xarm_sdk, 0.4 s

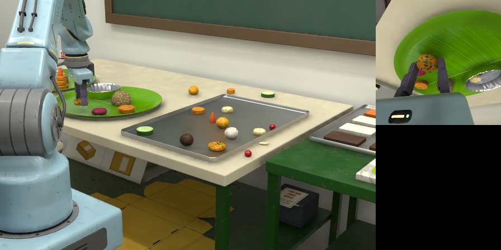R 490 381 40, 0 -1 -100, 41 91 -1, 41. Camera -417 -755 435, 73 60 -32, 63 -77 0
arm.set_servo_cartesian([489.9, 380.6, 40.0, -179.6, 0.1, 155.9])
arm.set_gripper_position(479)

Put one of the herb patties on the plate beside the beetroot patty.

arm.set_servo_cartesian([490.6, 381.6, 22.5, -180.0, 0.0, 155.9])
arm.set_gripper_position(471)
